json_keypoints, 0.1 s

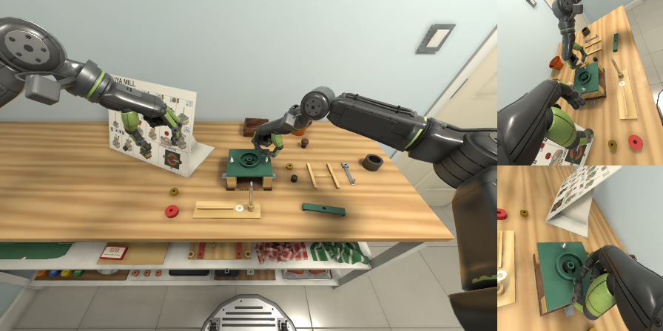R 523 -49 121, -14 12 -98, 63 78 1, 3, tips 18 33 107, 19 58 109, 7 44 67, -10 42 60, -22 41 54. L 430 210 243, 0 -1 -100, -43 90 0, 44, tips 15 -17 124, 24 -76 125, 7 -77 126, -10 -40 66, -21 -39 59. Base. Head 0 46. Camera 104 1 500, 70 0 -72, 0 -100 0
{"right": {"points": [539.5, -63.2, 238.6, 516.0, -57.9, 120.5, 530.6, -40.0, 120.7], "thumb": [18.0, 33.1, 106.6], "index": [18.6, 58.1, 108.5], "middle": [6.6, 44.3, 67.2], "ring": [-10.2, 41.5, 59.7], "little": [-21.8, 40.5, 54.2]}, "left": {"points": [430.6, 211.0, 363.3, 416.5, 239.4, 243.2, 444.1, 181.2, 243.5], "thumb": [15.1, -17.1, 124.2], "index": [23.8, -76.2, 125.3], "middle": [6.6, -76.7, 125.5], "ring": [-9.7, -40.2, 65.7], "little": [-21.5, -39.3, 59.2]}, "base": [0.0, 0.0, 0.000], "head": [0.001, 0.798]}

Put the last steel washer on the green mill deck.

{"right": {"points": [551.0, -81.8, 229.7, 529.9, -74.7, 111.4, 543.7, -60.2, 111.5], "thumb": [17.8, 34.2, 105.5], "index": [19.0, 55.1, 107.2], "middle": [6.6, 43.9, 66.5], "ring": [-10.2, 41.5, 59.4], "little": [-21.5, 40.5, 54.3]}, "left": {"points": [430.6, 210.9, 363.4, 416.5, 239.3, 243.3, 444.0, 181.2, 243.5], "thumb": [15.2, -17.2, 124.3], "index": [23.8, -76.7, 125.3], "middle": [6.5, -77.3, 125.5], "ring": [-9.7, -39.8, 65.5], "little": [-21.3, -39.3, 59.1]}, "base": [0.1, -0.1, 0.000], "head": [0.002, 0.798]}
